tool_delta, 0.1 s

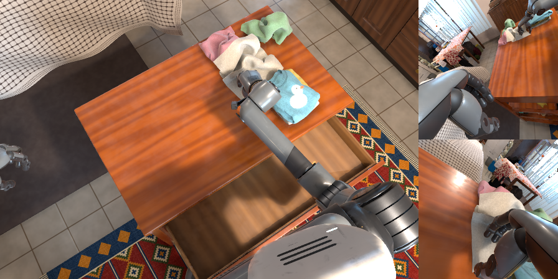R 112 1049 578, 0 100 7, -21 -7 98, 50, tips 17 14 123, 27 80 125, 6 80 124, -16 80 121. L -457 767 211, -1 100 1, -37 1 -93, 29, tips 16 -24 123, 26 -69 124, 6 -70 125, -15 -70 121. Base. Camera 1834, -1 93 36, 100 1 0

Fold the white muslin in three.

R500500504500500500501t500500500i500500500m500500500r500500500 L500500500500500500501t500500500i500501500m500500500r500501500
